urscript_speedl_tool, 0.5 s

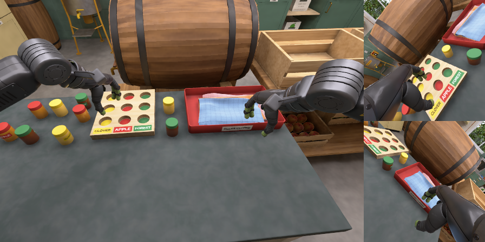R 218 380 347, 0 100 0, -31 0 95, 59, tips 14 10 124, 24 83 125, 6 84 125, -10 40 66, -21 39 60. L -230 380 430, 0 100 0, -29 0 -96, 59, tips 15 -10 124, 24 -84 126, 6 -84 125, -10 -40 66, -21 -39 60. Base. Head -3 42. Camera 512, 0 73 68, 100 0 0

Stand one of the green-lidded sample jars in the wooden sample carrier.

speedl(in_tool([0.002, 0.000, -0.001, 0.00, 0.00, 0.00]), a=5) # right
rq_move(98) # right
set_thumb([0.000, 0.000, 0.000]) # right
set_index([0.000, 0.000, 0.000]) # right
set_middle([0.000, 0.000, 0.000]) # right
set_ring([0.000, 0.000, 0.000]) # right
set_little([0.000, 0.000, 0.000]) # right
speedl(in_tool([-0.002, 0.001, 0.000, 0.00, 0.00, 0.00]), a=5) # left
rq_move(98) # left
set_thumb([0.000, 0.000, 0.000]) # left
set_index([0.000, 0.000, 0.000]) # left
set_middle([0.000, 0.000, 0.000]) # left
set_ring([0.000, 0.000, 0.000]) # left
set_little([0.000, 0.000, 0.000]) # left
set_base([0.082, 0.287, -0.018])
set_head([0.00, 0.00])
